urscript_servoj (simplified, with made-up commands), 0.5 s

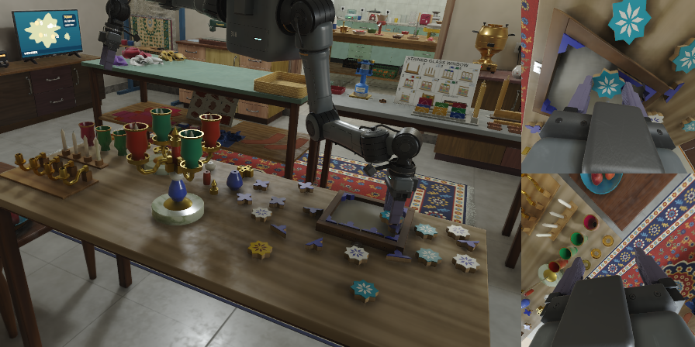R joints 112 92 -104 121 -82 -7 130, 405 -473 296, 31 -3 -95, -19 -98 -3, 94. L joints -12 2 74 105 43 -107 21, 33 623 52, 0 0 -100, 69 73 0, 56. Torso joints 453. Base. Camera 953 1133 605, -59 -69 -42, -78 63 6
right: servoj([1.9462, 1.5983, -1.8214, 2.1173, -1.4264, -0.1275, 2.2742])
right: rq_move(0)
left: servoj([-0.2088, 0.0284, 1.2896, 1.8304, 0.7505, -1.8750, 0.3746])
left: rq_move(102)
set_torso([0.453])
set_base([0.000, 0.000, 0.0000])

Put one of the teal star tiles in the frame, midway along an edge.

left: servoj([-0.1890, 0.0283, 1.2991, 1.7995, 0.7543, -1.8461, 0.3670])
left: rq_move(115)
set_base([0.000, 0.000, -0.0002])
